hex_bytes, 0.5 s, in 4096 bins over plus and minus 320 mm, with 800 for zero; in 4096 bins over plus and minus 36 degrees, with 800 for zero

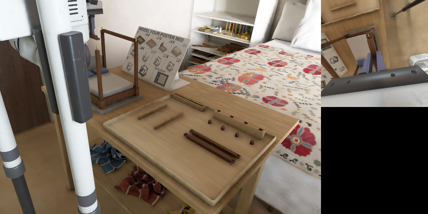R -275 229 987, 0 100 0, -69 0 -72, 13. Base. Camera 571, 2 49 87, 100 -5 0

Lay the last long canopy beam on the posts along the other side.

7E480C828800800800F1D800800800
